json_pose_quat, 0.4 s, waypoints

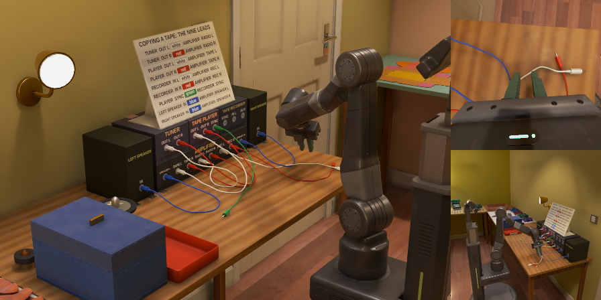R 426 -259 873, 10 -49 -86, -98 -19 0, 21. Base. Camera -775 1728 1738, 58 -74 -35, -79 -62 -1
{"arm": {"position": [0.426, -0.259, 0.873], "rotation": [0.164, 0.745, -0.614, 0.202], "gripper": 0.021}, "base": [0.000, 0.000, 0.000]}

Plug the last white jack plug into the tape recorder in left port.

{"arm": {"position": [0.382, -0.272, 0.869], "rotation": [0.210, 0.580, -0.771, 0.158]}}
